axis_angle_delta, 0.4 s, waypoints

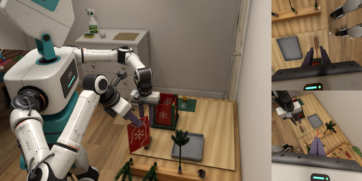R 441 -196 336, 43 34 -84, 63 -78 1, 2. L 460 47 153, 1 0 -100, -97 23 0, 30. Base. Camera 524 -963 924, -9 86 -50, 100 6 -7

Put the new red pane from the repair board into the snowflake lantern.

right position: 0.0 0.0 0.0; gripper: 0.0
left position: 0.0 0.0 -2.5
base: 0.0 0.0 0.0
